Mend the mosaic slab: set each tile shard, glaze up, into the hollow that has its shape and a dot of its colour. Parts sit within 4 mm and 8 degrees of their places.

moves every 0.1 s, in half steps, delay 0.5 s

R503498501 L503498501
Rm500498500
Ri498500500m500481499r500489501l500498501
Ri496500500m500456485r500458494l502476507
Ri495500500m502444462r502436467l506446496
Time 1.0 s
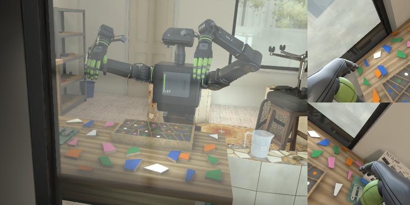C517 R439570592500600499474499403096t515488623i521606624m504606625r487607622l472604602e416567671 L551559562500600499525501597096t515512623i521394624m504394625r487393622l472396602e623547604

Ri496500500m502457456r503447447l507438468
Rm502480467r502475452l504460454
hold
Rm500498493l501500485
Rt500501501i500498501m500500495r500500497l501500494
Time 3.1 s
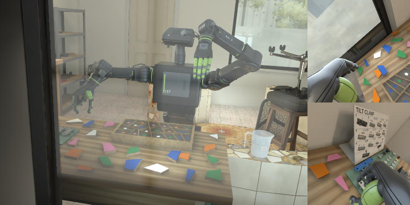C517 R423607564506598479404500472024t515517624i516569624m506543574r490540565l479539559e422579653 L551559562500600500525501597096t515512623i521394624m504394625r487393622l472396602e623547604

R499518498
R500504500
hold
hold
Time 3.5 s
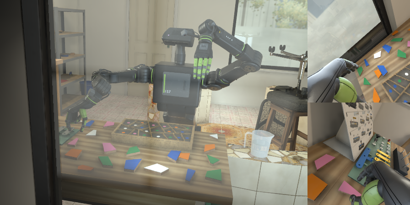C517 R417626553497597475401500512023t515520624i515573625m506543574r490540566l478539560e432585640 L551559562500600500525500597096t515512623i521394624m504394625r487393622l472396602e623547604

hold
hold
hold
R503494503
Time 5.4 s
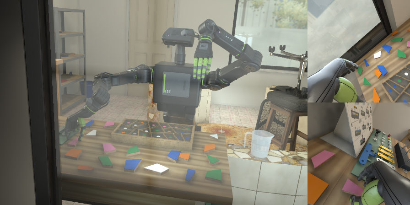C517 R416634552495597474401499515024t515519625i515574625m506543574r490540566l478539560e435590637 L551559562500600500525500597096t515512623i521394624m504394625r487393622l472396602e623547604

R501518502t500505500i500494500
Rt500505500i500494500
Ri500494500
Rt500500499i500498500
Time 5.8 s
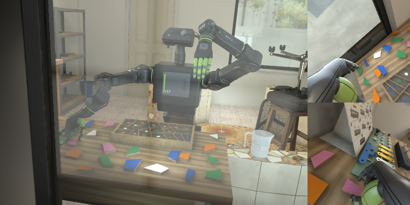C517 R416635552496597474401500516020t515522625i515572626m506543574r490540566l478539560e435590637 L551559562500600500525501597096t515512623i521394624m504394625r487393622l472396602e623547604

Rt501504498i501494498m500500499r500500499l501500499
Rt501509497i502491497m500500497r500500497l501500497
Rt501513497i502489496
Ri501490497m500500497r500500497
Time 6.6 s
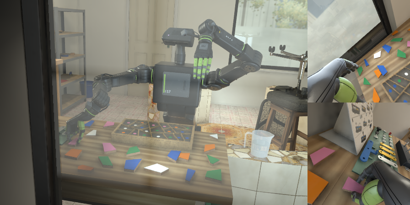C517 R416638552496597474401500516010t515528624i516564625m506543573r490540564l479539558e435591637 L551559562500600500525501597096t515512623i521394624m504394625r487393622l472396602e623547604

R540450510
R567442519m500500497r500501497l500501498
R593446524
R607458527i502489497m500500497r500501498l500501498
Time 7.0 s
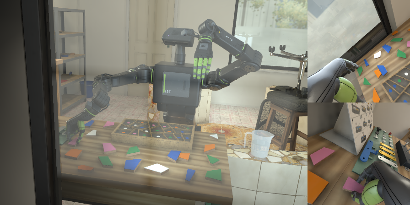C517 R416638552496597474401500516009t515529624i515564625m506544569r490540561l479539555e435591637 L551559562500600500525500597096t515512623i521394624m504394625r487393622l472396602e623547604

R618468527e522464481
R619478529e528448478
R621484530m500501499r499501499l500501499e538434477
R619492531501502497500e549432472
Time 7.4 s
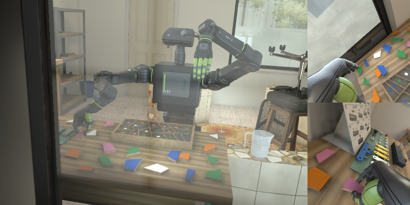C517 R426628554496596474401500516009t515529624i515564625m506544566r490541558l479540553e435587637 L551559562500600500525500597096t515512623i521394624m504394625r487393622l472396602e623547604

R617498530e558440471
R610504528e561446474
R593512524e562454476
R572514519e555464481
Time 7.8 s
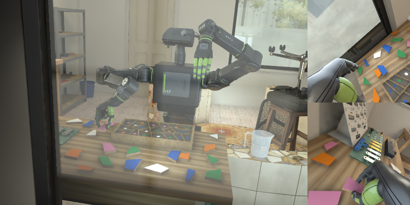C517 R451622560495596474401500516009t515529624i516564625m506544564r490541557l478540551e438580635 L551559562500600500525500597096t515512623i521394624m504394625r487393622l472396602e623547604

R546516512500500500500e538480487
R523516508e522494491
R507510506e509498496
hold
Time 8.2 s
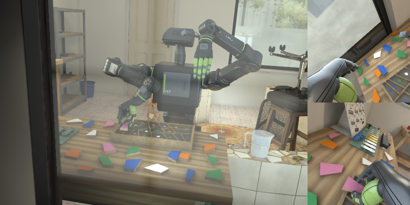C517 R475622566496596474401500517010t515529624i516564625m506545563r490542556l478541551e449567629 L552559562500600500525500597096t515512623i521394624m504394625r487393622l472396602e623547604

R499498503
hold
hold
hold
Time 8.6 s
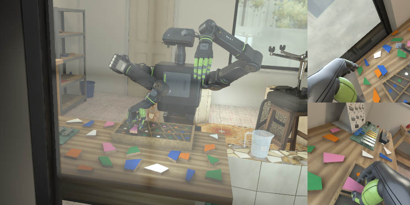C517 R484626568495596474401500517010t515529624i516564625m506545563r490542556l478541551e458562627 L552559562499600500525500597096t515512623i521394624m504394625r487393622l472396602e623547604

R498498501
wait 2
R499500503
hold
R499498503
R499500503500502500500t501507498i500492498r500501500
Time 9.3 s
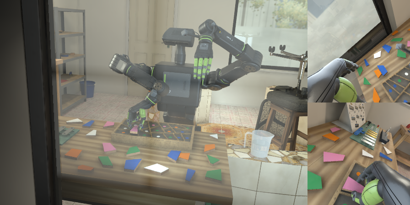C517 R484626568496596474401500517010t515529624i516564625m506545563r490542556l478541551e458562627 L552559562499600500525501597096t515512623i521394624m504394625r487393622l472396602e623547604

R500504504500504500500t501505499i500494499
R501508504t501504499i500495499m500500501r500500501l501500501
R501508502t501503499i501496499m500500503r500499502l501499502
Rt500503500m500499504r500499503l501499503
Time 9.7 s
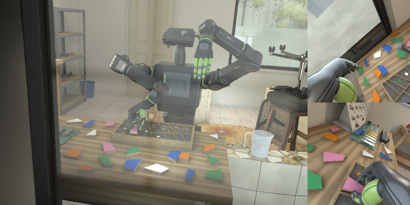C517 R484627568496596474401500517010t515529624i516564625m506545563r490542556l478541551e458562627 L552559562499600500525501597096t515512623i521394624m504394625r487393622l472396602e623547604

R499500503t500502500i500497499m500499504r500499503l500499503
Rm500500503r500499503l500499503
Rm500500503r500499503
Ri500498500l501500502
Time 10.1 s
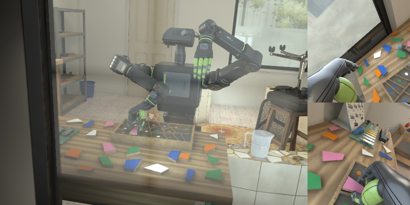C517 R484628568495597474402500518011t516529624i515565625m506545563r490542556l478541551e459563626 L552559562499600500525501597096t515512623i521394624m504394625r487393622l472396602e623547604

Rt500501500i500499500m500500501r500500501l501500500
Rt500499500i500499500m500500499r500501498l500500499
Rt500498500i500502500m500500498r500500498
R499496503t500497500i500503500
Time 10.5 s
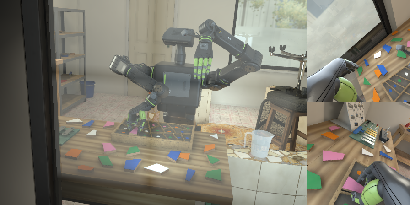C517 R484629568495596474402500518011t516528624i515565625m506544567r490541560l478540555e459563626 L552559562499600500525501597096t515512623i521394624m504394625r487393622l472396602e623547604

R499486503
R499466503m500500502r500500501l500500501
R499464503m500500504r500500503l501500502
R499478503m500500505r500500504l501500504
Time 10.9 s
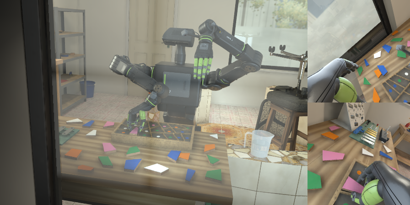C517 R484629568495597474402500518012t515527625i515566626m506543568r490541561l478540555e459563626 L552559562499600500525501597096t515512623i521394624m504394625r487393622l472396602e623547604

Rm500500505r500500504
Rm500500502r500500502
Rm500500502r500500502l500500501
R501500502502500499500l500500501
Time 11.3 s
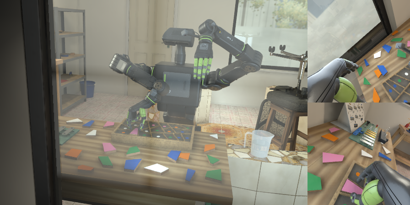C517 R484624568495596474402500518016t515525625i515569626m507543568r490541560l478540555e458561627 L552559562499600500525500597096t515512623i521394624m504394625r487393622l472396602e623547604

R501500504
R503504507502500495500
R504508511503500490500e493496505
R508510514505502485500e491496505
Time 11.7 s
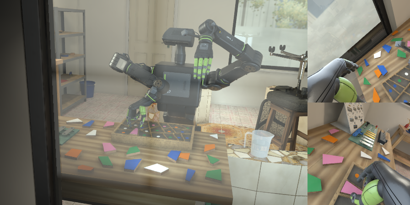C517 R484623569495597474402500518016t515525625i515569626m507543573r490541565l479539559e458560627 L552559562499600500525501597096t515512623i521394624m504394625r487393622l472396602e623547604

R512512519505502481500e490494506
R518514523508502476500e485494510
R521514526509502473500e483496511
R527516530511504468500e480494514
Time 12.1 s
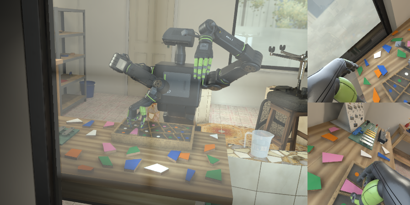C517 R484624569498597476402502518016t515525625i515569626m507543574r490541566l478539559e458561627 L552559562499600500525500597096t515512623i521394624m504394625r487393622l472396602e623547604

R538526537513504461500e477498513
R551532543514506454500i499496500e475502514
R566536549517508449500i497492500e473506515
R504500499499500503500t500496500i497493500e501502497 B500500500
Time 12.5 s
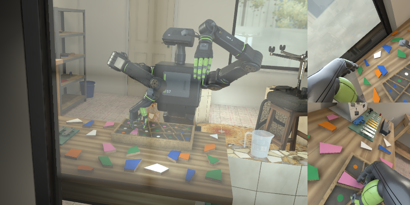C517 R488627573512597480403516520016t515525625i515569625m507543574r490541566l478539559e456559629 L552559562499600500525501597096t515512623i521394624m504394625r487393622l472396602e623547604

R469472469489498521500i498502500e506494498
R484482487497500508500i500505500
R498500505
Ri500502500
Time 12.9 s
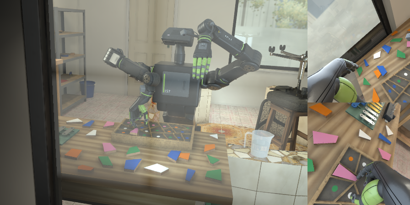C517 R492625580535592485411538527019t515525625i517576626m507543574r490541566l478539559e450555633 L550558563500600499526501597096t515512623i521394624m504394625r487393622l472396602e623547604

hold
Li499500500m500505500r500501500
Li497500500m500529496r500518501l500505503
Li496500500m501554477r500547490l503533506
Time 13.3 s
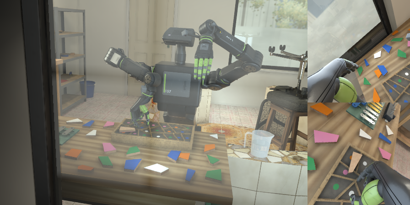C517 R492625577530594483409534526021t515521625i515571626m507543574r490541566l478539559e451555633 L552559562499600500525500597096t515512623i521394624m504394625r487393622l472396602e623547604

Li495500500m502554460r502563461l507560489
Lm502533454r502546449l507559461
Lr502521459l503532455
Lm500501488
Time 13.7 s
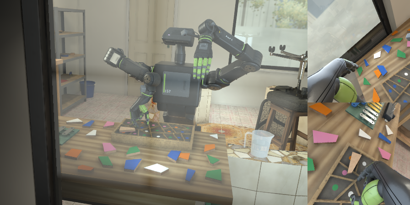C517 R491625578530594483410534526021t515521625i515572626m507543574r490541566l478539559e450555633 L551559562500600500526501597096t515512623i521394624m504397625r487394622l472396602e623547604

Lm500501496r501501496l500498489
Lm500501499r500500498l501500495
Lt500498501i500504501r500499495
L501506497500504500500t500488502i500517502
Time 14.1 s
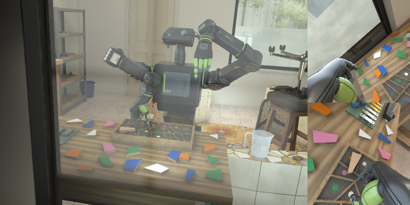C517 R491625577530594483410534526021t515521625i515572626m507543574r490541566l478539559e450555633 L551559562500600500526501597072t515512623i515395624m506455582r489459580l478461582e623547604

L505520490498510501500t500488501i500517501l500500499
L511544474498518501500t500487501i500513501r500500499
L518566459500526500500i500511500
L522582446500534500500i500505500
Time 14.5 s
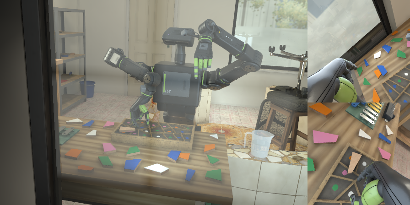C517 R491625577530594483410534526021t515521625i515572626m507543574r490541566l478539559e450555633 L551559562500600500526501597072t515512623i515395624m506456575r490460570l478461562e623547604

L523592442498538501500t500498498
L523596442498538501500t500493499i500503500e529564493
L523596444500538500500t500490500e521560494
L521596445500538500500t500495500i500508500m500500499l500500499e515558494
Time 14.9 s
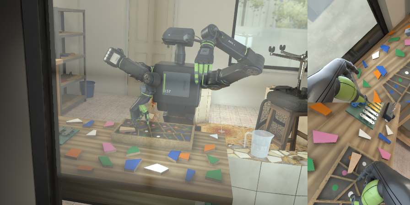C517 R491625578530594483410534526021t515521625i515572626m507543574r490541566l478539559e450555633 L552564559499600499533501595052t515501625i515412625m506457575r490460566l479461560e626551602

L521598445498538501500t499500500i500501500m500500499l501500500e505558490
L521600443498536501500t500495499i500506499e496556489
L520600445500536500500t501478497i502519496m500500498r500500498l500500498e487552488
L519598450500534500500t500497500i500498500m500500501r500500501l499500500
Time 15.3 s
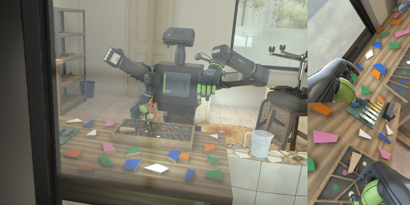C517 R491625577530594483410534526021t515521625i515572626m507543574r490541566l478539559e450555633 L558586545500600499559501581040t515493624i515418626m506457575r490460566l479461560e633565600

L518594452498532501500m500500501r500500501l500500501
L513584463497526499500r500500501l500500501
L509570473497520499500
L507550484498512501500
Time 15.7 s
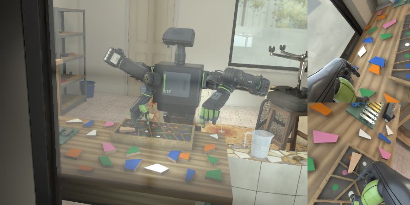C517 R491625577530594483410534526021t515521625i515572626m507543574r490541566l478539559e450555634 L563608532499600499579501561032t515487624i515424625m506457574r490460566l479461560e634578598

L504534494500506500500
L500516500
hold
hold
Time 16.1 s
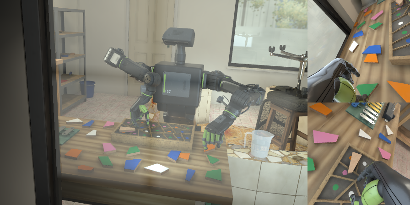C517 R491625577530594483410534526021t515521625i515572626m507543574r490541566l478539559e450555634 L567627522500600499590501543031t515485624i515421625m506457574r490460566l478461560e628588595

hold
hold
hold
hold
